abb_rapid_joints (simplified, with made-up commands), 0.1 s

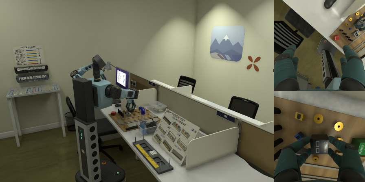R joints 73 -4 -90 53 75 -81 66, 513 53 805, 0 0 -100, 99 -13 0, 38, tips 19 -26 130, 19 28 131, -19 28 131, -19 -27 131. L joints 149 83 -111 126 -61 116 -22, 310 323 1126, 0 0 -100, 34 -94 0, 112, tips 19 66 131, 19 -66 131, -19 -66 131, -19 66 131. Torso joints 672. Base. Camera -986 -1552 1672, 68 68 -28, 70 -71 -2
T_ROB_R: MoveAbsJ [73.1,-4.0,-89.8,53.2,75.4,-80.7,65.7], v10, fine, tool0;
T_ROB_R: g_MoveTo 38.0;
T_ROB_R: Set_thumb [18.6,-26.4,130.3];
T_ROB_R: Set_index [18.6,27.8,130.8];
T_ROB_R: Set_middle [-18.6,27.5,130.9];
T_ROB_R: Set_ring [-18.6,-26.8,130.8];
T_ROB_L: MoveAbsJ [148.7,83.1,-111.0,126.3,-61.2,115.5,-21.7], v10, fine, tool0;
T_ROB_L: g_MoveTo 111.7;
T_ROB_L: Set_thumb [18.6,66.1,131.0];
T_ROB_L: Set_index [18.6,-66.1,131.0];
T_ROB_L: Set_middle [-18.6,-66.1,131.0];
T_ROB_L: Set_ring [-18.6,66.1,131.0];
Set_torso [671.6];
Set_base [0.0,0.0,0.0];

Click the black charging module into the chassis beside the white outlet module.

T_ROB_R: MoveAbsJ [79.2,-1.7,-86.6,59.2,78.7,-87.3,68.7], v300, fine, tool0;
T_ROB_R: g_MoveTo 23.2;
T_ROB_R: Set_thumb [18.6,1.6,119.0];
T_ROB_R: Set_index [18.6,-15.0,107.9];
T_ROB_R: Set_middle [-18.6,-14.8,108.9];
T_ROB_R: Set_ring [-18.6,15.3,109.1];
T_ROB_L: MoveAbsJ [148.7,83.2,-111.0,126.4,-61.3,115.5,-21.7], v10, fine, tool0;
Set_base [-0.2,0.0,0.0];
